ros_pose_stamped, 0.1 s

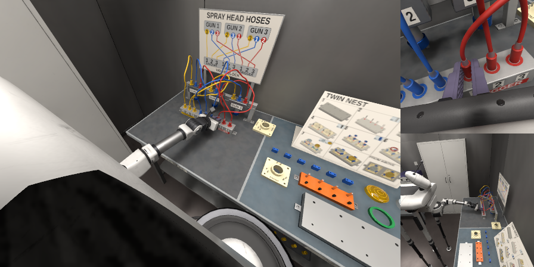R 793 269 64, 91 -15 -40, -16 -99 0, 13. Base. Camera 237 42 595, 56 36 -75, 53 -85 0
pose: {position: {x: 0.7929, y: 0.2692, z: 0.0642}, orientation: {x: 0.833, y: -0.068, z: 0.548, w: 0.047}}
gripper: {position: 0.0134}
base: {forward: 0.0000, left: 0.0000, turn_left: 0.000}

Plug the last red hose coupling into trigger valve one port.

pose: {position: {x: 0.7928, y: 0.2692, z: 0.0621}, orientation: {x: 0.831, y: -0.069, z: 0.550, w: 0.045}}
gripper: {position: 0.0284}
